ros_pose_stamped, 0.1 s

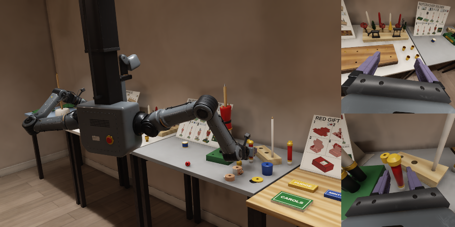R 386 -653 858, 96 0 -27, 0 -100 0, 45. L 384 452 1046, 69 -55 -48, -62 -78 0, 94. Base. Camera -1369 -1187 1532, 84 49 -23, 49 -87 -7
right_pose: {position: {x: 0.3858, y: -0.6534, z: 0.8578}, orientation: {x: -0.796, y: 0.003, z: -0.605, w: 0.000}}
right_gripper: {position: 0.0455}
left_pose: {position: {x: 0.3843, y: 0.4516, z: 1.0463}, orientation: {x: 0.812, y: -0.283, z: 0.481, w: 0.168}}
left_gripper: {position: 0.0940}
base: {forward: 0.0000, left: 0.0000, turn_left: 0.000}

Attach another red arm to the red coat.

right_gripper: {position: 0.0463}
